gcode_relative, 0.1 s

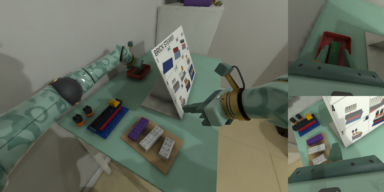R 533 -34 116, 36 61 -70, 86 -51 0, 0. L 875 260 49, 74 -11 -66, -14 -99 1, 48. Base. Camera 257 26 393, 71 23 -67, 31 -95 0

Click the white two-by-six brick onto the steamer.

T2 G91 G1 X-2.5 Y-8.7 Z17.5
